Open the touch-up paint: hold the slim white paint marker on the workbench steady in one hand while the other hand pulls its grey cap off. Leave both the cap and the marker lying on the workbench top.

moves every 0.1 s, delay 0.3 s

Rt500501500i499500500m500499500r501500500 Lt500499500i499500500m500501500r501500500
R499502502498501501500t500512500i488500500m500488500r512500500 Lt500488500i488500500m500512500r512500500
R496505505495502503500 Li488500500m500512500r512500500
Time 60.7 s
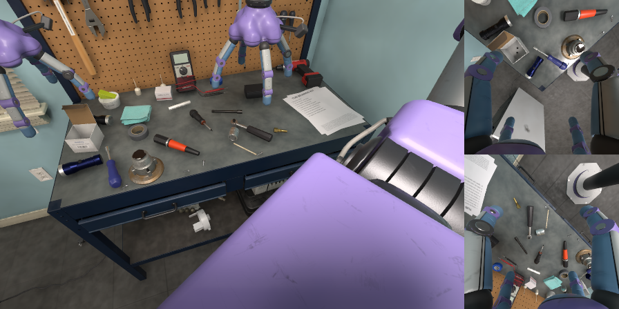C549 R515586397500600500404500473196t500390679i609500679m500609679r391500679 L383584366500600500596500527195t500610679i610500679m500390679r390500679

R493508508493503505500t500510499i489500499m500489499r511500499 Lt500490500i489500500m500511500r511500500
R490509511492504507500t500506499i490500499m500490499r510500499 Lt500494500i489500500m500511500r511500500
R487510514492505510500t500505500i489500500m500489500r511500500 Lt500495500i489500500m500511500r511500500
R483511517492506512500t500506500i488500500m500488500r512500500 Lt500495500i489500500m500511500r511500500
R480512519492507513500t500507500i487500500m500487500r513500500 Lt500493500i489500500m500511500r511500500
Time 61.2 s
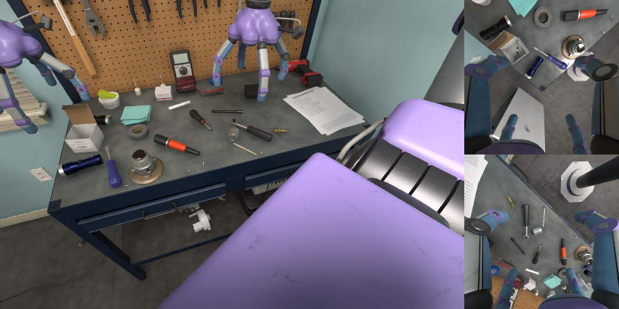C549 R512589399493599491403491477170t500405679i594500679m500594679r406500679 L382584366500600500596500527171t500596679i595500679m500405679r405500679

R476512520493507515500t500508500i488500500m500488500r512500500 Lt500492500i489500500m500511500r511500500
R474512519495508516500t500508500i488500500m500488500r512500500 Lt500492500i489500500m500511500r511500500
R474513519496508517500t500509500i488500500m500488500r512500500 Lt500491500i489500500m500511500r511500500
R474513518498508518500t500509500i488500500m500488500r512500500 Lt500491500i488500500m500512500r512500500
R474512517499508518500t500510500i488500500m500488500r512500500 Lt500491500i488500500m500512500r512500500
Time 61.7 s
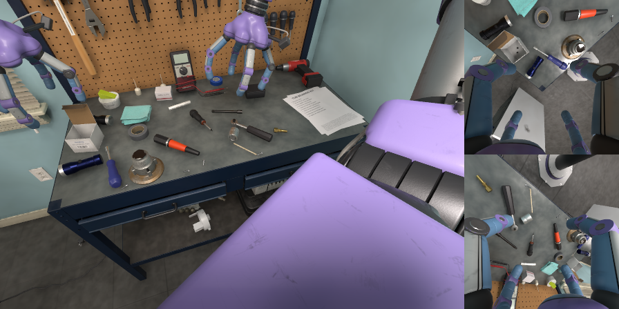C549 R500595409468593479406466492140t500416679i575500679m500575679r425500679 L382584366500600500596500527142t500585679i577500679m500423679r423500679

R476511516499509518500t500510500i488500500m500488500r512500500 Lt500491500i488500500m500512500r512500500
R477511515500509517500t500512500i488500500m500488500r512500500 Lt500491500i488500500m500512500r512500500
R479511515500510517500t500512500i488500500m500488500r512500500 Lt500489500i488500500m500512500r512500500
R482511514500511517500t500512500i488500500m500488500r512500500 Lt500488500i487500500m500513500r513500500
R484510513501512516500t500512500i488500500m500488500r512500500 Lt500488500i487500500m500513500r513500500
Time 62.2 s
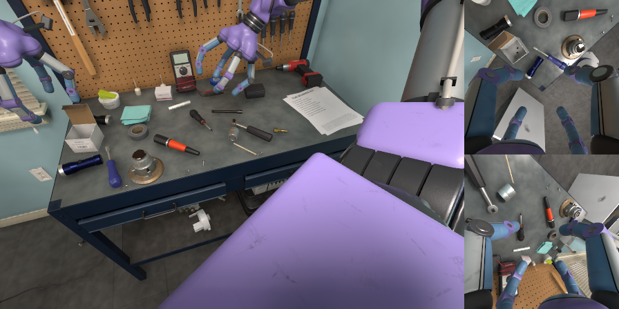C549 R486601418439578483421439506106t500432679i557500679m500557679r443500679 L382584366500600500596500527110t500570679i559500679m500441679r441500679

R486510512501512516500t500512500i488500500m500488500r512500500 Lt500487500i487500500m500513500r513500500
R487510511500513515500t500512500i495500500m500495500r505500500 Lt500487500i489500500m500511500r511500500
R489510511500514514500t500512500i495500500m500495500r505500500 Lt500487500i494500500m500506500r506500500
R491509510500515513500t500512500i496500500m500496500r504500500 Lt500487500i496500500m500504500r504500500
R493509509499515513500t500502499i493500498m500493498r507500498 Lt500496499i493500498m500507498r507500498
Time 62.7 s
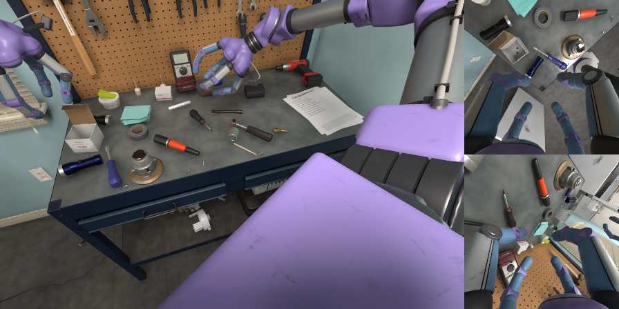C549 R477606425418558498443420521070t500451679i541500679m500541679r459500679 L383584366500600500596500527071t500550679i541500679m500459679r459500679

R494510508499515512500t500508496i482500493m500482493r518500493 Lt500491496i484500494m500516494r516500494
R495510506498516511500t500503499i496500498m500496498r504500498 Lt500497500i501500500m500499500r499500500
R495509504497516510500t500510498i491500497m500491497r509500497 Li505500502m500495502r495500502
R495508504497516510500t500499503i509500504m500509504r491500504
R495508504497516510500t500499500i501500501m500501501r499500501
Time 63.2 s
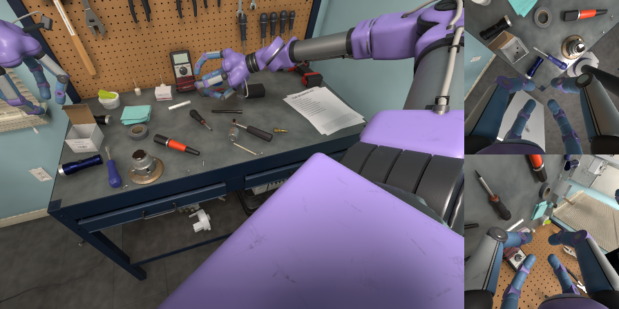C549 R474611431411540521469411535044t500464676i527500675m500527675r473500675 L383584366500600500596500527045t500536677i528500676m500472676r472500676

R496508503496516509500t500496502i509500503m500509503r491500503
R497508502495516509500 Lr499500500
R497507502495516509500
R498507503495517509500i502500501m500502501r498500501
R498506504494517508500
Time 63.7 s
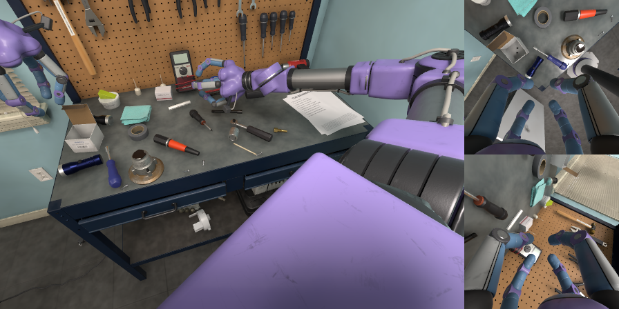C549 R472615434415528544495412546052t500464678i535500678m500535678r465500678 L382584366500600500596500527053t500537679i536500679m500464679r464500679

R497506504493516507500
R498506505493516506500
R498506505492516506500
R497507506491516505500
R495507506490515504500
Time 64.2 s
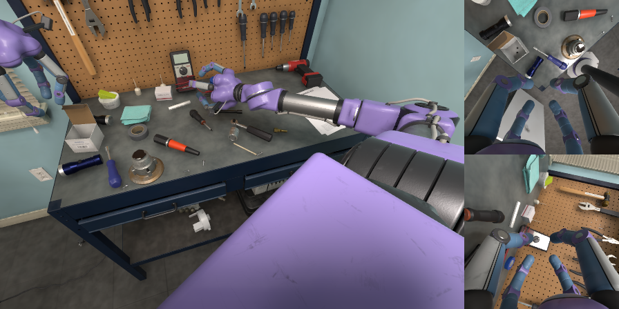C549 R472618437428524565522419554054t500463679i537500679m500537679r463500679 L383584366500600500596500527053t500537679i536500679m500464679r463500679

R494508507489514503500
R492509507488513501500
R490510507487512499500
R487509507486510498500
R486509507486508497500
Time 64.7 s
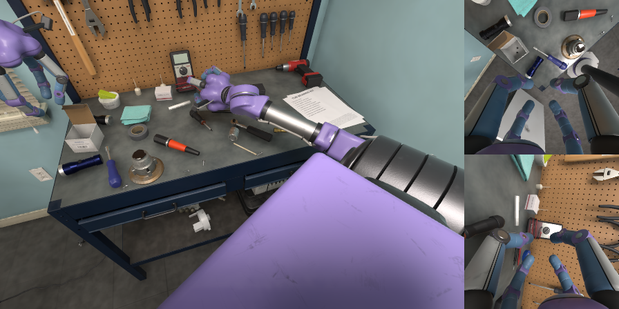C549 R470623441445533577542432560054t500463679i537500679m500537679r463500679 L383584366500600500596500527053t500537679i536500679m500464679r463500679

R485509508486506495500
R485508507486504493500
R486507506487502492500
R488507504488501492500
R489506503489501492500
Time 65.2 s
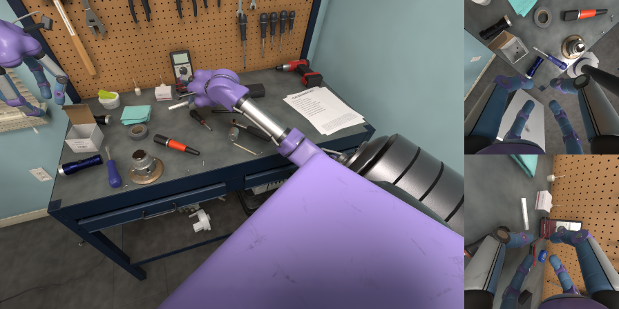C549 R463628445458556571546445570054t500463679i537500679m500537679r463500679 L383584366500600500596500527053t500537679i536500679m500464679r463500679

R491505502490500492500
R494503501493499495500
R497502500497500498500
hold
R500500500
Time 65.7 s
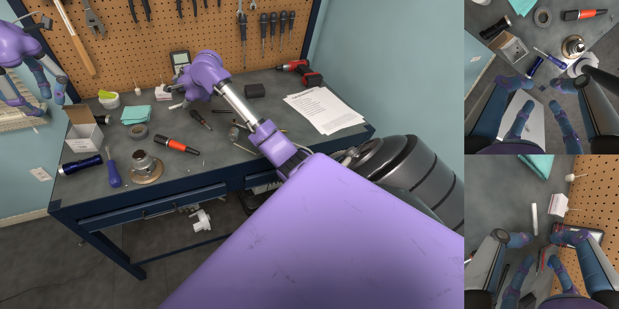C549 R459632446466573559539453579054t500463679i537500679m500537679r463500679 L383584366500600500596500527053t500537679i536500679m500464679r463500679

hold
hold
R500500500499500499500
R498502500497499497500
R496503500495499496500
R495502499495498496500
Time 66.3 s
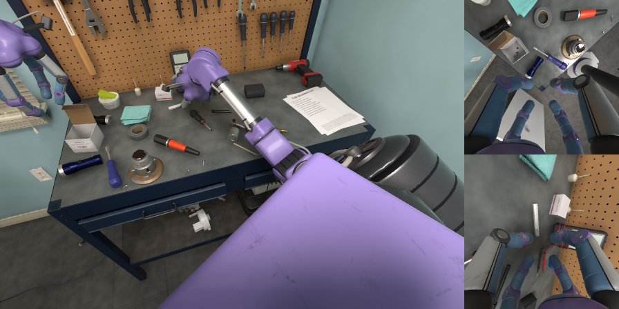C549 R458632446467573559539454579054t500463679i537500679m500537679r463500679 L383584366500600500596500527053t500537679i536500679m500464679r463500679

R496501499496498496500
hold
R499501500499500499500
hold
hold
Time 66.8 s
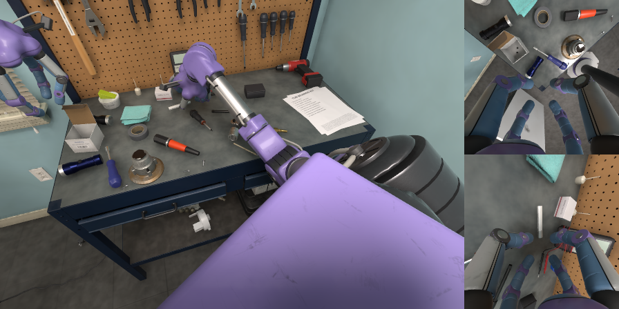C549 R457633445470579553534457584054t500463679i537500679m500537679r463500679 L383584366500600500596500527053t500537679i536500679m500464679r463500679

R493502503496500499500
R486505506492500497500
R482507507489500495500
R483508506487500493500
R484508506486500493500
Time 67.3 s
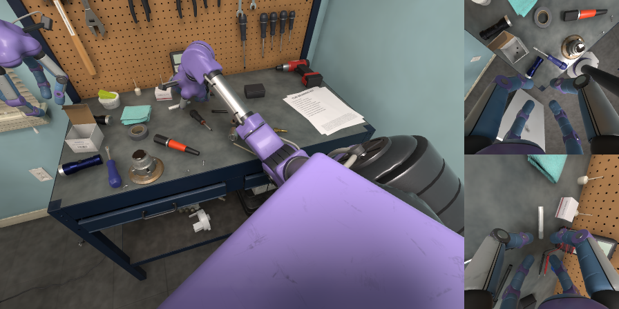C549 R455634446471582549533460585054t500463679i537500679m500537679r463500679 L382584366500600500596500527053t500537679i536500679m500464679r463500679

R484508507486499493500
R486509507487499493500
R487510506488500494500
R488514505492500496500t500503499i495500498m500495498r505500498
R489517505t500503500i497500500m500496500r504500500
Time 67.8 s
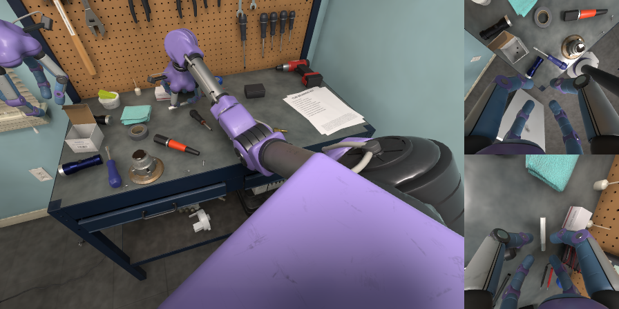C549 R446639449481594527529479593054t500463679i537500679m500537679r463500679 L383584366500600500596500527053t500537679i536500679m500464679r463500679

R492518504t500505498i493500497m500493497r507500497
R494516504t500502501i499500501m500499501r501500501
R496513503t500503501i497500501m500497501r503500501
R498510502t500502501
R499505502t500505500i496500500m500496500r504500500
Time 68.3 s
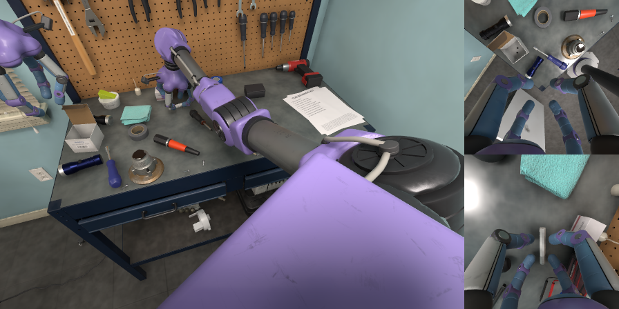C549 R441647451486597518528487595044t500467678i532500677m500531677r469500677 L383584366500600500596500527053t500537679i536500679m500464679r463500679

R500503501500500500500t500505500i495500500m500495500r504500500
Rt500505500i495500500m500495500r504500500
Rt500505500i495500500m500495500r504500500
R500503500t500505500i495500500m500495500r504500501
Rt500504500i495500500m500495500r504500501
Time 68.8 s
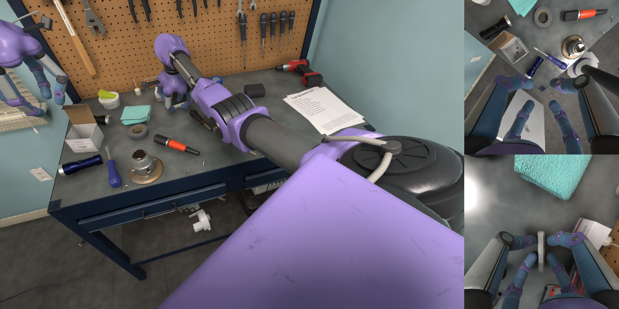C549 R440650452486597518528487595035t500474679i528500679m500528679r473500678 L383584366500600500596500527053t500537679i536500679m500464679r463500679

Rt500504500i495500500m500495500r504500501
Rt500504500i495500500m500495500r504500500
Rt500504500i495500500m500494500r504500500
Rt500501500i498500499m500497499r501500500
Rt500504497i492500495m500491495r507500496
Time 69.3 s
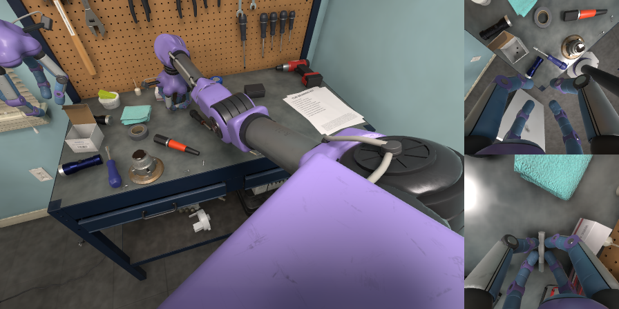C549 R440651452486597518528486595021t500481679i521500679m500521679r480500679 L383584366500600500596500527053t500537679i536500679m500464679r463500679

R500497500500499500500m499492495
R500484500501497500500i494499497
R499474501504494499500i495498498m498496498
R498474501507489498500t500503499i494499497m498494497r506502497
R497479500508484498500t500504498i493499496m498493496r508502496
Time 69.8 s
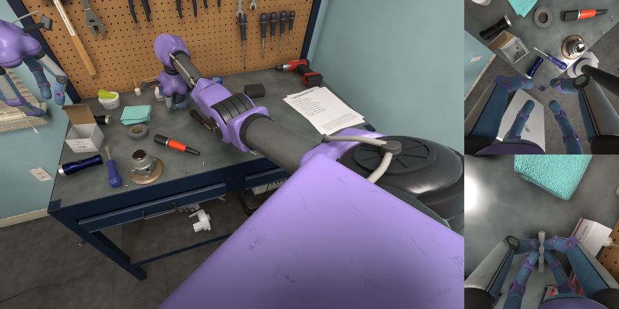C549 R440649452486597518527486595013t500484677i516501677m501516678r483499677 L383584366500600500596500527053t500537679i536500679m500464679r463500679

R497481499508483497500i492499495m498492495r509502495
R497481497509483497500t500505497i491498495m498491495r510502495
R497482495509483496500t500506497i490498494m498490494r510502494
R497483494509484496500i489497494m498489494r511503494
R496483492509484496500t500507496i488497493m498488493r512503493
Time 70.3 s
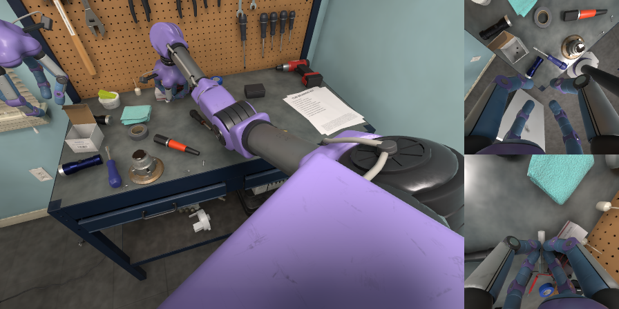C549 R438637452484595527502473596011t500485677i515503677m502515677r484497677 L383584366500600500596500527053t500537679i536500679m500464679r463500679

R496485490508483496500i487497493r513503493
R496485489508483496500t500508496i486497492m497487492r514504492
R496486488508483496500t500508495i484497490m497486491r514504491
R495487487508483496500t500509495i483497490m497485491r515504491
R495487486508483496500t500510494i482497489m497484490r517504490
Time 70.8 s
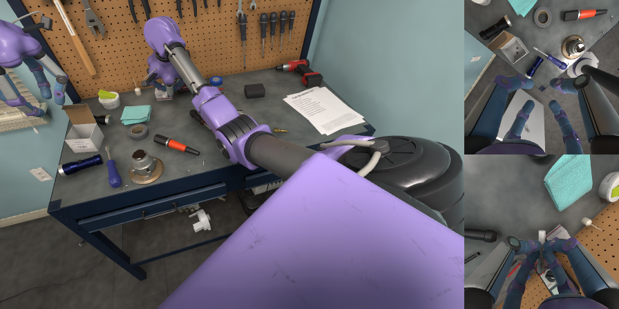C549 R437628448480591537471458586009t500486676i515503677m503514676r485496676 L383584366500600500596500527053t500537679i536500679m500464679r463500679

R495488485508484496500t500510494i481496488m497483489r517504489
R494488484508484496500t500511493i480496487m497482488r518504488
R493490484508483496500i479496487m497481488r519504488
R493490483508483496500t500512493i478496486m497480487r520504487
R493491482508483496500t500513492i477496485m497479486r521505486
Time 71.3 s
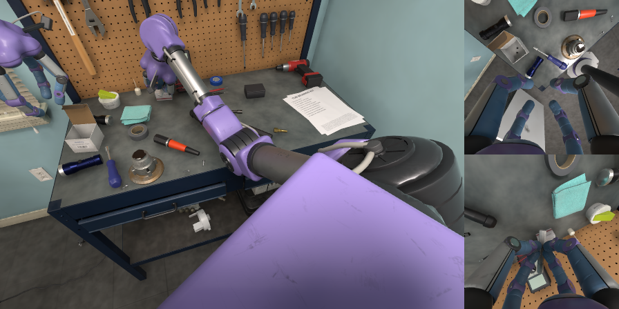C549 R434620441474586544444450566008t500486676i515504677m503514676r486496676 L383584366500600500596500527053t500537679i536500679m500464679r463500679

R492492482508483496500i477496484m497478485r522505485
R492493483508483496500t500514491i476496483m497477484r523505484
R492493482507483496500t500515490i475496482m497476483r524505483
R491493481507483496500i474496482m497475483r525505483
R491494481508483496500t500516490i473495481m497474482r526505482
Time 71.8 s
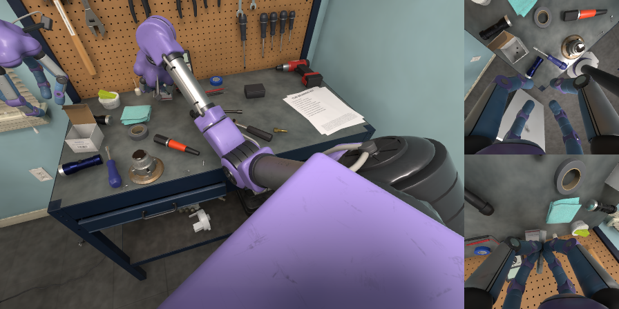C549 R430615432466581548423447536007t500487676i515504677m503513676r486495676 L383584366500600500596500527053t500537679i536500679m500464679r463500679

R490495482508482497500
R490495482508482497500 L496501499501500499500
R490496482508483497500 L489504498503500496500
R489496482508483497500 L487507499505502492500
R489497482508483497500 L495508502507505490500
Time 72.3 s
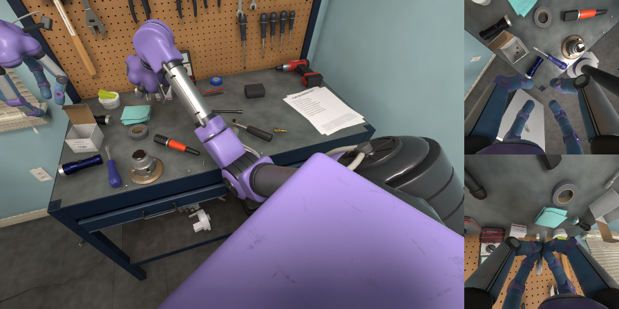C549 R424612422456577547414450502006t500487676i515505677m503513676r486495676 L382584366500600500596500527053t500537679i536500679m500464679r463500679

R489498482508483497500 L502508505509506490500
R489498483508483497500 L500511504511507489500
R488498483508483497500 L495512501512507488500
R488498483509483498500 L494511500513506488500
R488498483509483498500 L494510499514505488500
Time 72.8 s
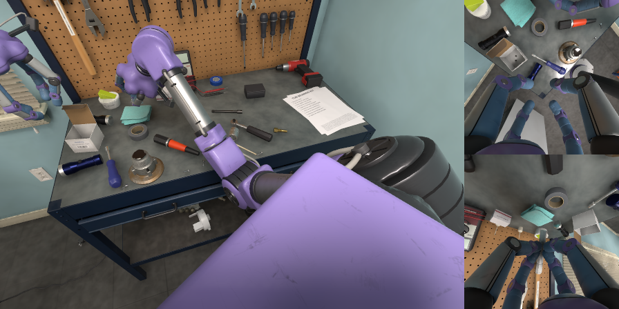C549 R418610412446573543416457467006t500487676i515505677m503513676r486495676 L380588367515598511597483519053t500537679i536500679m500464679r463500679

R488499483509483498500 L495509499515504489500
R487500483509483499500 L497508499515504489500
R488500484510484499500 L499508499514504489500
R489500484510484499500 L500507499514503490500
R488501483510484500500 L500506499513502491500
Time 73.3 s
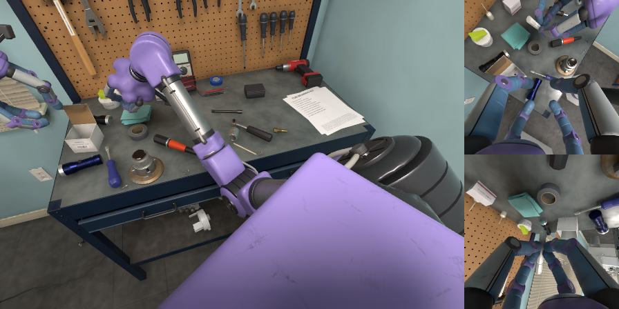C549 R412609403437569536429469436006t500487676i515505677m503513676r486495676 L378592368537587533592461502053t500537679i536500679m500464679r463500679

R489503483511484500500 L500505499512502492500
R489504482511484501500 L501504499511501492500
R490504483510485501500 L501503499510501493500
R492505484510487501500 L501503499508501495500
R493505486509489501500 L502503500507501496500
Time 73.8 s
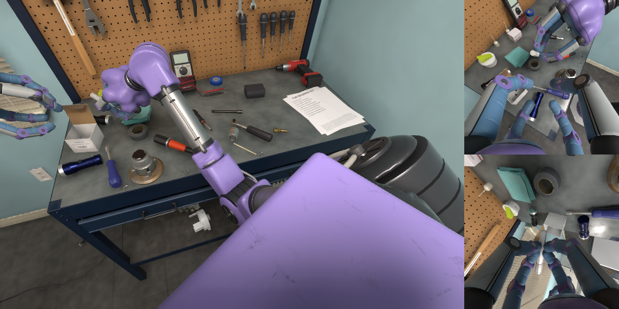C549 R405609394428563529452485414006t500487676i515505677m503513676r486495676 L379595368552570549584447487053t500537679i536500679m500464679r463500679

R494505488507491501500 L502502500506500496500
R496504492505493501500 L501502500504500497500
Rt500514491i475495483m497477484r523505484
R500500499501499500500t500512492i478495485m497479486r521505486
Rt500509494i482495488m497483489r517505489
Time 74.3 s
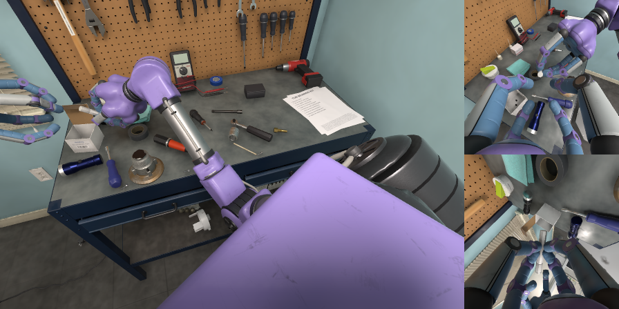C549 R401612386422558523471499404006t500487676i515505677m503513676r486495676 L380596368558558557579443479053t500537679i536500679m500464679r463500679

hold
L501500500
L505500504497498502500
L511500509494497505500t500495500i495500500m500505500r505500500
L515501512492496508500t500494500i494500500m500506500
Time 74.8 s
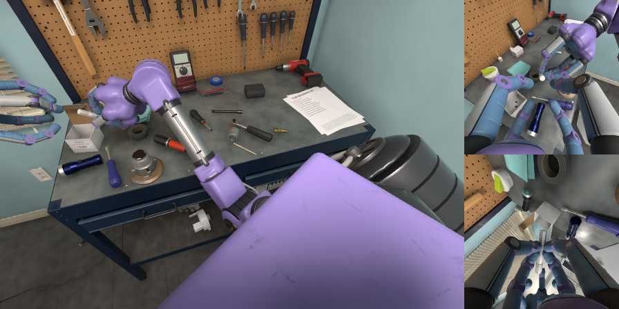C549 R401612385421557522473501404007t500487676i515504677m503513676r486495676 L380596368558557558579442478053t500537679i536500679m500464679r463500679

L515503513490495509500t500494500m500506500r506500500
L514504513491495509500t500494500i494500500m500506500r506500500
L513505513492495507500t500494500i494500500m500506500r506500500
L512507511495497505500t500494500i494500500m500506500r506500500
L510509510t500494500i494500500m500506500r506500500
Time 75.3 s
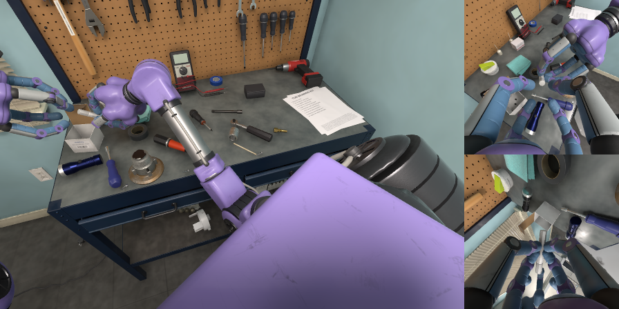C549 R401612385421557523473501404007t500487676i515504677m503513676r486495676 L385597373547570553586449491041t500531679i531500679m500469679r468500679

L507509508t500494499i494500499m500506499r506500499
L504507505t500494499i494500499m500506499r506500499
L503504503t500495500i494500500m500506500r506500500
Lt500496500i495500500m500505500r505500500
Lt500496500i495500500m500505500r505500500
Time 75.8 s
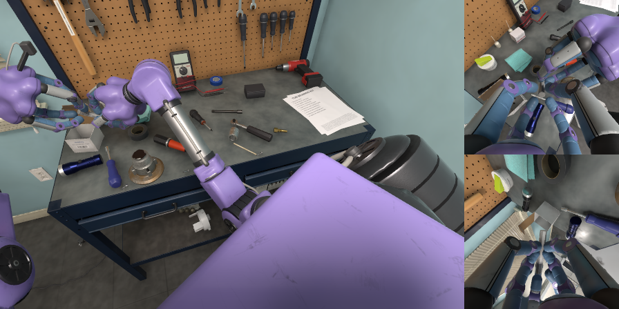C549 R401612385421557523473501404007t500487676i515504677m503513676r486495676 L390601378541576550589454496023t500521679i522500679m500478679r477500679

Lt500495500i494500500m500506500r506500500
Lt500501500i494500500m500501500r506500500
Lt500496498i494500497m500506497r506500497
L500500500t500487492i482500488m500519488r518500488
Lt500479487i472500479m500530480r529500479
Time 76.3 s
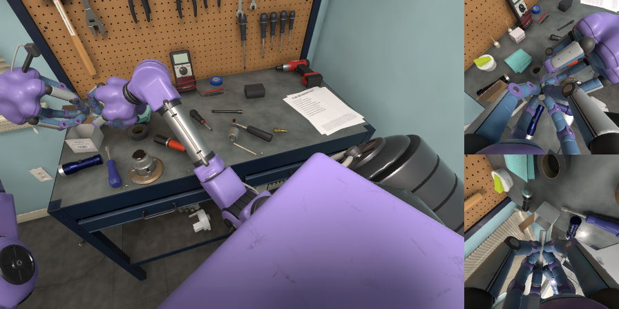C549 R401612385421557523473501404007t500487676i515504677m503513676r486495676 L391602379541576550589454496012t500516680i516500680m500484680r483500680

Lt500478485i468500476m500533476r533500476
Li469500477m499532477r532500477
Lt500479486i470499478r532501477
hold
hold
